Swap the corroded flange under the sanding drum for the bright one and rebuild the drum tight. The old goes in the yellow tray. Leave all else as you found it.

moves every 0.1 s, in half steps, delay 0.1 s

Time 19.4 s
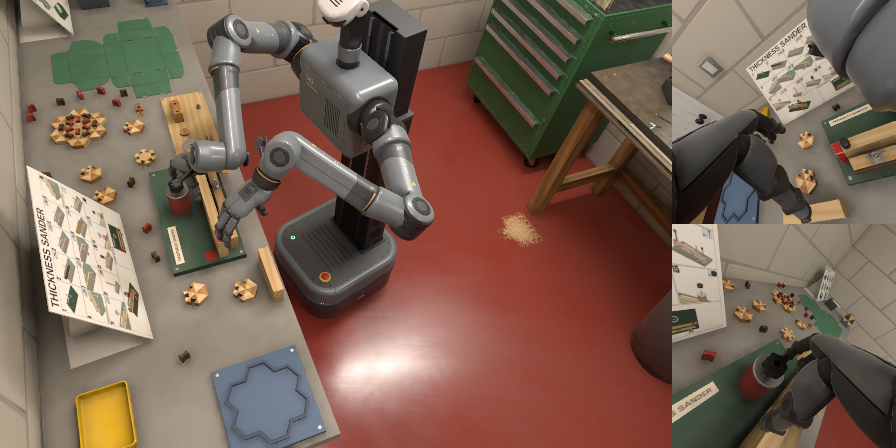C553 R417777481498600501434498575055t517499623i528597624m506544575r487540566e446706547 L463753435500600500580500560096t517513622i529394623m506393625r482393621e564746440

R499498462i500497500
R510498467i500496501
R523500472i499493501
R535500479i499492502
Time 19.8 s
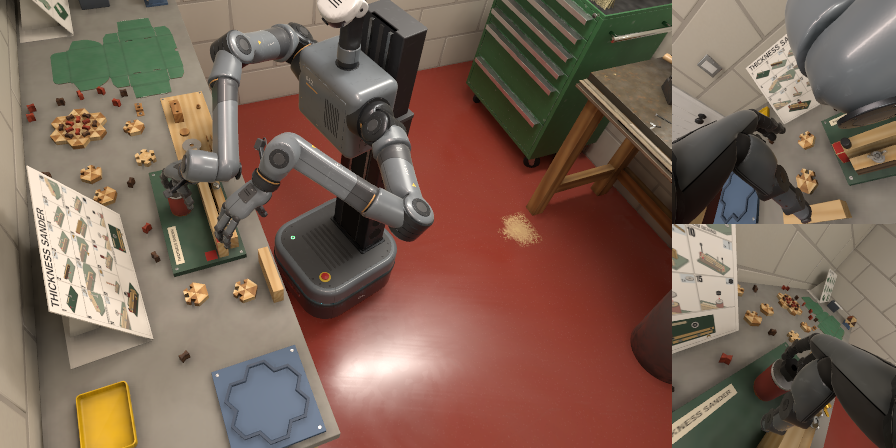C553 R417777473498600502433497574056t517499623i528600624m506544575r487540566e450712541 L463753435500600500580500560096t517513622i529394623m506393625r482393621e565746440

R543500493i499490502
R547498511i499490502
R540500530i500494501e499468518
R523496541
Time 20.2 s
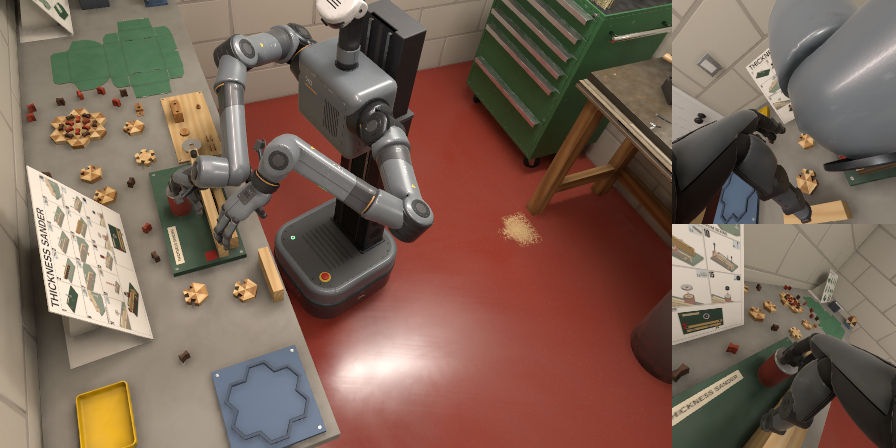C553 R425777472498600502432497573050t517499623i527588626m506544575r487540566e451708542 L464754434500600500580500560096t517513622i529394623m506393625r482393621e565746440

R504498541i500502499
R488500537i501504499
R473502531i501508499
R462502522i501511499 L497500501
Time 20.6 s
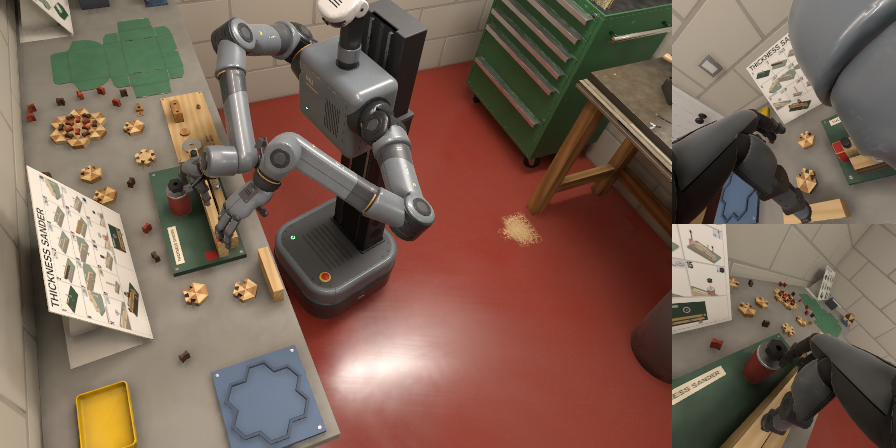C553 R426776480498600501433497574048t517499623i527584626m506544575r487540566e448703548 L464753434500600500580500560096t517513622i529394623m506393625r482393621e565746440

R452502507i501513498
R451500493i501512498
R470500487 L498502496
Ri500501500
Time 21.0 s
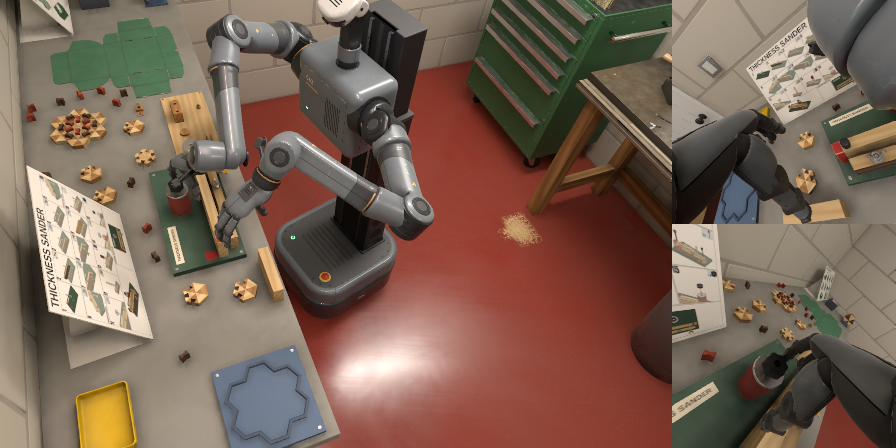C553 R417777482498600501433498575055t517499623i528598624m506544575r487540566e445705549 L463753435500600500580500560096t517513622i529394623m506393625r482393621e564746440

R503498499i500496501
Ri500495501
R498500499
R493502484i500496501
